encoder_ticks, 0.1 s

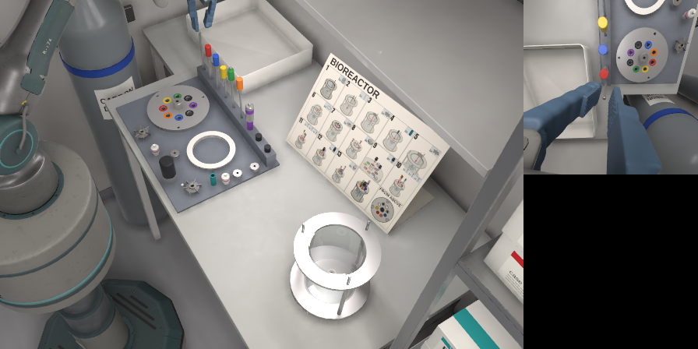R joints -3 50 70 -1 61 -44, 712 35 251, -1 -1 -100, -74 67 0, 17. Torso joints 344. Base. Camera -244 -837 1223, 50 34 -80, 56 -83 0
2013,2613,2842,2041,2742,1544,17,344,0,0,2048

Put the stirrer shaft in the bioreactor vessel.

1993,2653,2778,2044,2760,1541,17,344,0,0,2048
